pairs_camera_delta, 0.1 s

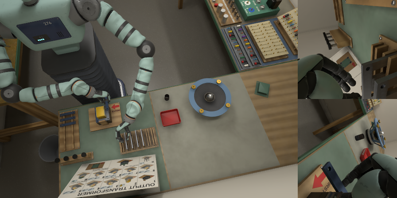R -249 20 1091, 13 65 74, 98 -22 1, 5, tips 13 27 104, 13 51 105, 5 37 55. L -131 221 1010, 20 94 27, 98 -21 2, 12, tips 13 -27 104, 18 -52 106, 3 -52 106. Base. Camera 1097, -7 -37 -93

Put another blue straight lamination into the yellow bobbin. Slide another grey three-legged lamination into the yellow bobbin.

R: position x=-3 y=+11 z=+0 rotation rx=+1.4 ry=+0.3 rz=-0.7 grip=-5 thumb thumb_x=+1 thumb_y=+12 thumb_z=-4 index index_x=+2 index_y=-10 index_z=-4 middle middle_x=+0 middle_y=+0 middle_z=-1 | L: position x=+0 y=+6 z=+13 grip=-1 thumb thumb_x=+0 thumb_y=-1 thumb_z=+0 index index_x=+0 index_y=+2 index_z=+0 middle middle_x=+0 middle_y=+2 middle_z=+0 | base forward=+0 left=+0 turn_left=+0.0
